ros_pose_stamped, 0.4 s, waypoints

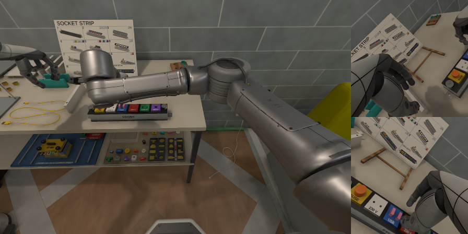R 603 209 959, 1 0 -100, 100 0 1, 12, tips 15 31 134, 16 71 135, 7 47 80, -11 43 71. L 599 448 1053, 0 0 -100, -94 35 0, 33, tips 15 -26 134, 26 -76 135, 7 -75 135, -11 -43 71. Base. Camera 133 1 1370, 66 -2 -75, -3 -100 0
right_pose: {position: {x: 0.6028, y: 0.2093, z: 0.9591}, orientation: {x: 0.708, y: 0.706, z: 0.004, w: 0.003}}
right_gripper: {position: 0.0117}
right_thumb: {thumb_x: 0.0153, thumb_y: 0.0306, thumb_z: 0.1342}
right_index: {index_x: 0.0161, index_y: 0.0705, index_z: 0.1353}
right_middle: {middle_x: 0.0072, middle_y: 0.0466, middle_z: 0.0799}
right_ring: {ring_x: -0.0111, ring_y: 0.0434, ring_z: 0.0712}
left_pose: {position: {x: 0.5991, y: 0.4480, z: 1.0529}, orientation: {x: -0.572, y: 0.820, z: 0.000, w: 0.001}}
left_gripper: {position: 0.0330}
left_thumb: {thumb_x: 0.0146, thumb_y: -0.0264, thumb_z: 0.1340}
left_index: {index_x: 0.0258, index_y: -0.0757, index_z: 0.1349}
left_middle: {middle_x: 0.0071, middle_y: -0.0755, middle_z: 0.1350}
left_ring: {ring_x: -0.0107, ring_y: -0.0432, ring_z: 0.0709}
base: {forward: 0.0000, left: 0.0000, turn_left: 0.000}

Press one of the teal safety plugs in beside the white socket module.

right_pose: {position: {x: 0.6031, y: 0.2095, z: 0.9679}, orientation: {x: 0.708, y: 0.706, z: 0.004, w: 0.003}}
right_gripper: {position: 0.0115}
right_thumb: {thumb_x: 0.0154, thumb_y: 0.0307, thumb_z: 0.1342}
right_index: {index_x: 0.0157, index_y: 0.0706, index_z: 0.1351}
right_middle: {middle_x: 0.0071, middle_y: 0.0468, middle_z: 0.0802}
right_ring: {ring_x: -0.0111, ring_y: 0.0434, ring_z: 0.0713}
left_pose: {position: {x: 0.5994, y: 0.4480, z: 1.0525}, orientation: {x: -0.572, y: 0.820, z: 0.001, w: 0.001}}
left_gripper: {position: 0.0329}
left_thumb: {thumb_x: 0.0149, thumb_y: -0.0261, thumb_z: 0.1340}
left_index: {index_x: 0.0258, index_y: -0.0756, index_z: 0.1349}
left_middle: {middle_x: 0.0071, middle_y: -0.0756, middle_z: 0.1348}
left_ring: {ring_x: -0.0107, ring_y: -0.0437, ring_z: 0.0704}
